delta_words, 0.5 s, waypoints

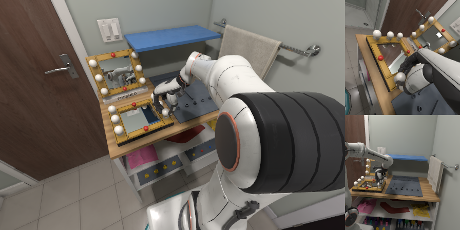R -35 493 525, 0 100 -2, -89 1 46, 29, tips 22 41 176, 33 91 177, 9 91 177, -14 58 85, -30 58 76. Base. Head -20 45. Camera 584, 0 71 71, 100 0 0

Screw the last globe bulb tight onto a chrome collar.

R away 1 tipaway 1 cw 31 tipright 1 close 15t501520495i499492498m500491497r499501495l500501496 B500500500 E500500
